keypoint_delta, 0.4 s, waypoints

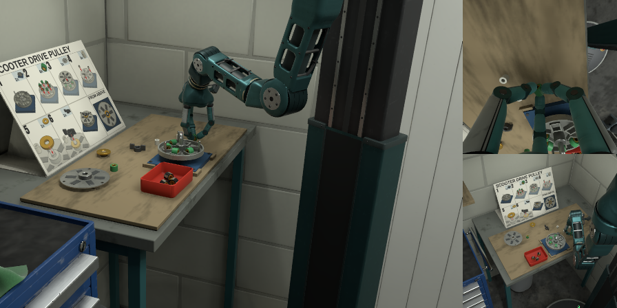R -74 545 1507, 0 100 0, 44 0 -90, 12, tips 0 -15 152, 10 6 151, -14 8 152. Base. Camera 594, 2 37 93, 100 -6 0

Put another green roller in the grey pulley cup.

R506456420500501489497501515t500511495i491495495m514493493 B500500499
